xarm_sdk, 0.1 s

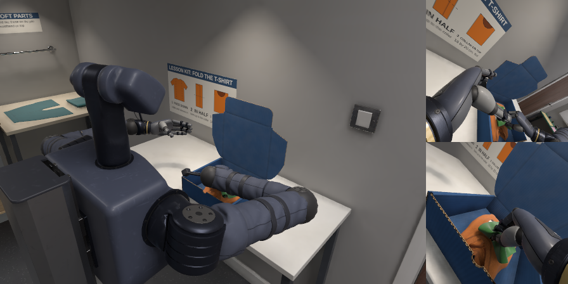R 529 99 881, 32 15 -93, 85 40 36, 0, tips 14 41 125, 19 53 126, 3 50 125, -13 48 122, -28 50 109. L 538 332 1048, 12 -99 -10, -99 -12 -1, 96, tips 15 13 123, 21 -106 124, 4 -107 125, -13 -107 122, -27 -101 104. Base. Camera -213 -516 1549, 67 59 -44, 67 -75 1
right.set_servo_cartesian([529.4, 99.3, 881.2, 159.2, 0.2, 115.0])
right.set_gripper_position(0)
right.move_thumb(13.9, 41.3, 124.7)
right.move_index(19.5, 53.4, 126.4)
right.move_middle(3.3, 49.9, 125.1)
right.move_ring(-12.7, 47.9, 121.8)
right.move_little(-27.7, 50.0, 109.2)
left.set_servo_cartesian([538.2, 332.0, 1047.8, -175.4, -84.4, -88.0])
left.set_gripper_position(850)
left.move_thumb(14.9, 12.6, 122.9)
left.move_index(21.3, -105.9, 124.2)
left.move_middle(4.2, -106.7, 125.1)
left.move_ring(-12.7, -106.8, 121.5)
left.move_little(-27.0, -101.0, 104.0)
base.move(0.0, 0.0, 0.0)

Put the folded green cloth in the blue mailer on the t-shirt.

right.set_servo_cartesian([527.8, 98.7, 880.8, 162.0, 0.1, 114.3])
right.set_gripper_position(32)
right.move_thumb(15.1, 37.7, 124.3)
right.move_index(21.0, 57.3, 125.9)
right.move_middle(4.3, 56.9, 125.1)
right.move_ring(-12.7, 55.5, 121.8)
right.move_little(-27.7, 57.2, 109.2)
left.set_servo_cartesian([538.1, 332.1, 1047.8, -175.3, -84.4, -88.1])
left.move_thumb(14.9, 12.7, 123.1)
left.move_index(21.5, -105.5, 123.7)
left.move_middle(4.5, -106.6, 125.0)
left.move_ring(-12.7, -106.5, 122.0)
left.move_little(-28.0, -104.0, 102.6)
